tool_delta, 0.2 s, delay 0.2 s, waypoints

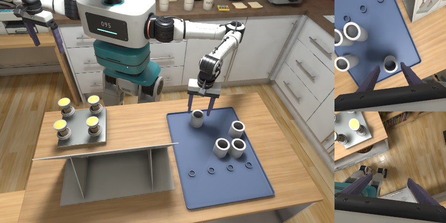R -529 604 916, 0 100 0, -93 0 35, 128. L 177 747 663, 0 100 0, -99 0 15, 75. Base. Camera 837, 3 75 66, 100 -5 0

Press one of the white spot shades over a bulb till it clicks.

R500500500 L500501534 B500500500
